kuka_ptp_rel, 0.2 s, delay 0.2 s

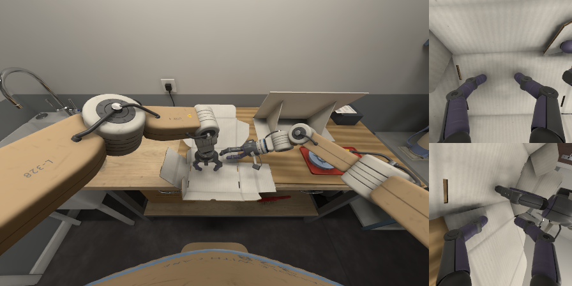R joints 54 24 -60 61 -54 17 7, 478 -52 78, 11 85 -52, -29 53 80, 48, tips 0 -32 146, 0 33 146. L joints 87 -14 -118 55 -63 7 -108, 439 30 33, 10 0 -99, -2 -100 0, 50, tips 0 34 146, 0 -33 146. Torso joints 626. Base. Head 0 48. Camera 95 -1 594, 67 0 -75, 0 -100 0

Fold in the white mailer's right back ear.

R: PTP_REL {A1 -1.53, A2 5.20, A3 1.97, A4 4.64, A5 -1.45, A6 1.52, A7 0.63}
R: GRIP(50.3)
L: PTP_REL {A1 -0.02, A2 0.03, A3 -0.03, A4 -0.07, A5 0.04, A6 0.05, A7 -0.08}
L: GRIP(49.8)
